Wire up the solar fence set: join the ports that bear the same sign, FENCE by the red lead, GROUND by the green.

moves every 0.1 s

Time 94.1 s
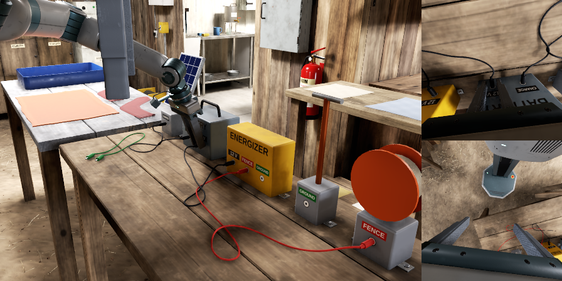C520 R473524368500600500485500599128e494444287 L491614550528594518446500584028e395514540

hold
L496497498
L489489495500502500500
L479480492500506500500
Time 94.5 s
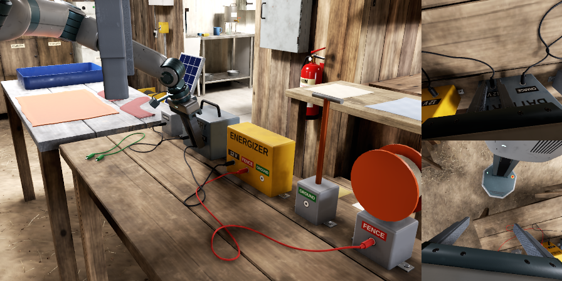C520 R473524368500600500485500599128e494444287 L490614549528594518446500584028e393513540

L469475490500517500500
L462477490500527500500
L458482492500535499500
L456487494500538499500
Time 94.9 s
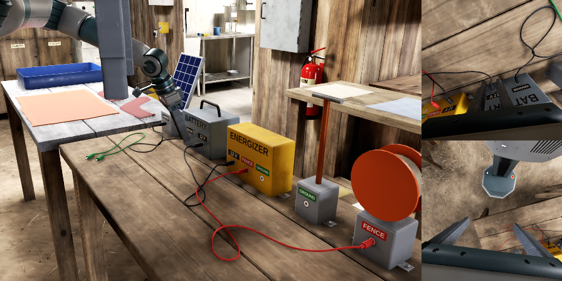C520 R473524368500600500485500599128e494444287 L479607547532594512465500594028e380504540

L456491496500538500500e462479495
L456494497500538500500
L456496498500537500500
L455498499500537500500
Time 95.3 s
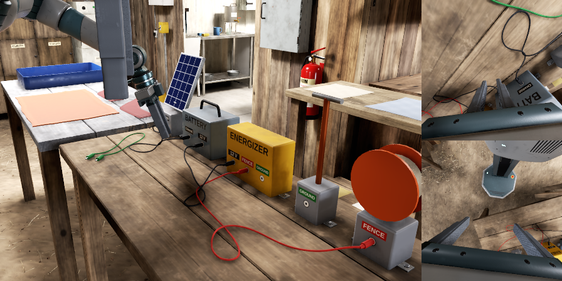C520 R473524368500600500485500599128e494444287 L464604545534594497510500600028e367497538

L454499500500538500500
L453499500500539500500
L452499501500539500500
L451499500500539500500
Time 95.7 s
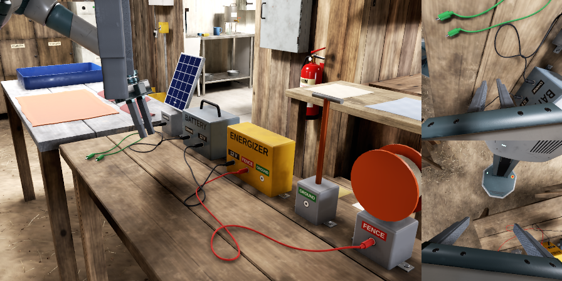C520 R473524368500600500485500599128e494444287 L447604546528594481557500582028e360493536

L450500500500540500500e487501496
L450499500500540500500e490502497
L450499501500540500500e490503497
L449499502500539500500
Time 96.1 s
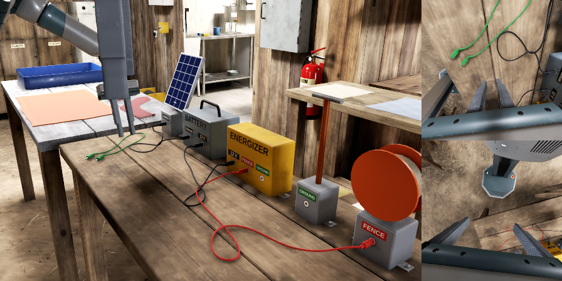C520 R473524368500600500485500599128e494444287 L429604546516594470588500548028e355493534

L450500502500539500500
L449501502500539501500
L450503503500539500500
L450505504500538500500
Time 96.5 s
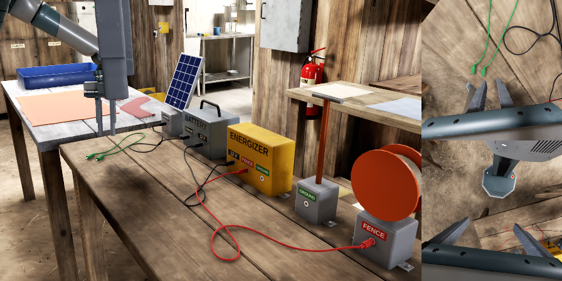C520 R473524368500600500485500599128e494444287 L412605548501594466600500503028e352492533

L456510503500534500500
L464514503500528501500
L476513502500518501500
hold
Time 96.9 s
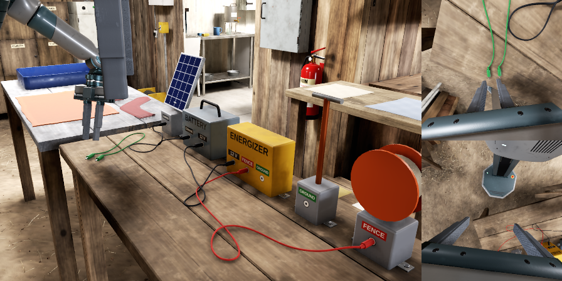C520 R473524368500600500485500599128e494444287 L400609549490594467595500470028e352492533

hold
hold
hold
L499510499501501499500
L499521500501502499500
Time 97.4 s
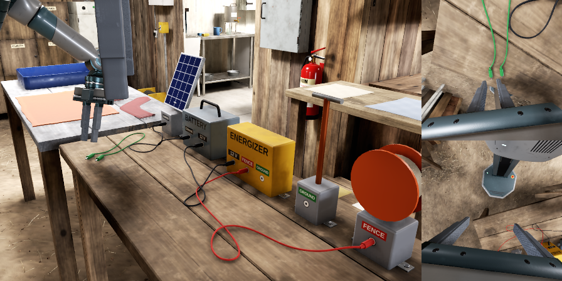C520 R473524368500600500485500599128e494444287 L398611549488594468594500466028e353493533

L499529500
L500528500500502500500
L500523500
L499517499
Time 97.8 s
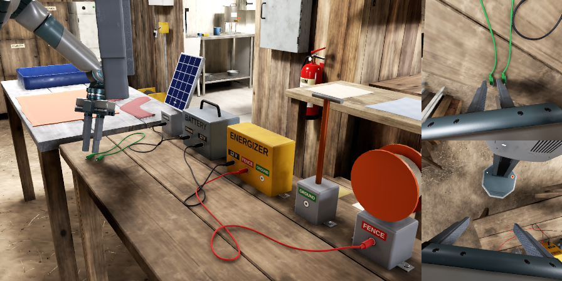C520 R473524368500600500485500599128e494444287 L398620549488594468593500464028e358496535

L498510499
L499505498
L499502499
hold
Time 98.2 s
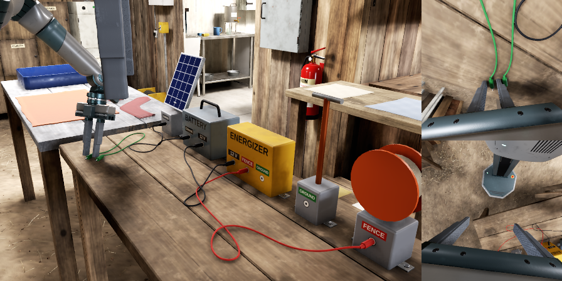C520 R473524368500600500485500599128e494444287 L398624549488594468593500463028e360498536

hold
hold
L499498499500500500472
hold
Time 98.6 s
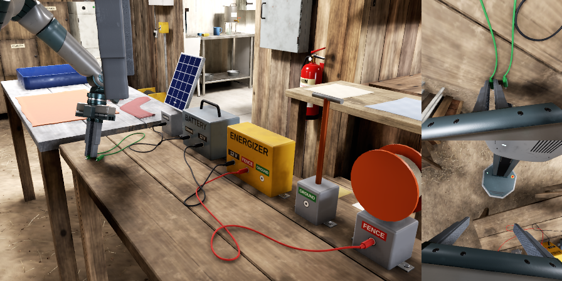C520 R473524368500600500485500599128e494444287 L398624549488594468593500463012e360498536

hold
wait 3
L502485497500496500500
L507472494500491500500
L521461485500482500500
